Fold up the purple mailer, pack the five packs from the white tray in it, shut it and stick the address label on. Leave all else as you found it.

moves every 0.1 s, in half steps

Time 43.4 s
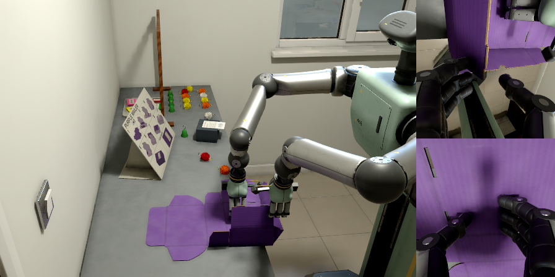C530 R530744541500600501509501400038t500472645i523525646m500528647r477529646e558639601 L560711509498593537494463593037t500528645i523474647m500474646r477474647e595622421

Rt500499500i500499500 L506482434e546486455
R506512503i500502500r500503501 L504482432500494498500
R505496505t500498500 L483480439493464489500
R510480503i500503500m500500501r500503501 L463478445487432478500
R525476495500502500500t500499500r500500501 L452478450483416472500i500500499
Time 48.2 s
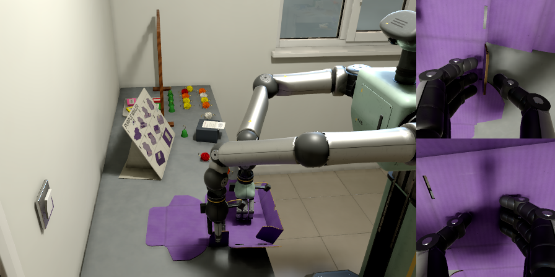C530 R537744539499600501507501400040t500471645i523528646m500528646r477528646e558640602 L511734498504600501507500400021t500520645i523481647m500481646r477481646e572633471

Rm500500501 Lm500512496
Rt500501500 Lt500483496m500512496
Lt500490497m500510497
Lt500489496m500510497
L500500500t500485494
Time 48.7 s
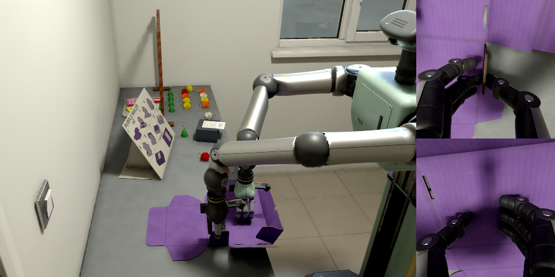C530 R537744539500600500507500400040t500471645i523527647m500528647r477527647e558640602 L511733498504600501507500400000t500506643i523480646m500490644r477480646e572633471

Rm500500501 Lt500484493
Lm500511496
Lt500487494m500513495
hold
hold
L516494502500500502500
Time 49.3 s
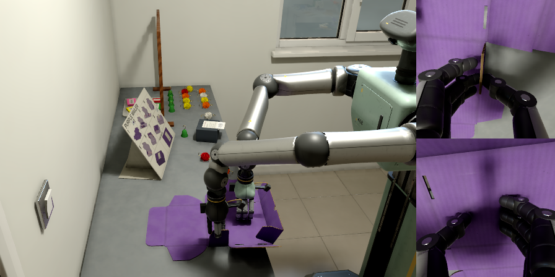C530 R537744539500600500507500400040t500471645i523527647m500528647r477527647e558641602 L511733498504600501507500400000t500503643i523480646m500488645r477480646e572633471

Rm500499501 L532486504
L542484505500498504500
Rr500501501 L545488508499494506500
Ri500503501 L547494510499490506500
L547498512499488506500
